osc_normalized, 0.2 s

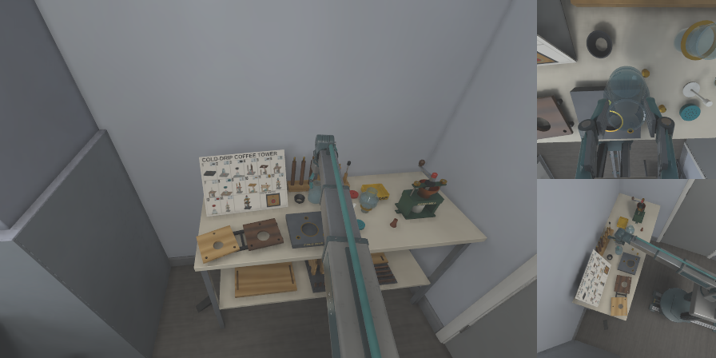R 864 -167 176, 0 0 -100, 0 -100 0, 46. Camera 40 160 921, 76 -9 -64, -11 -99 0

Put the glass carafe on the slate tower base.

[-0.250, 0.114, -0.019, 0.000, 0.000, 0.000, 0.25]
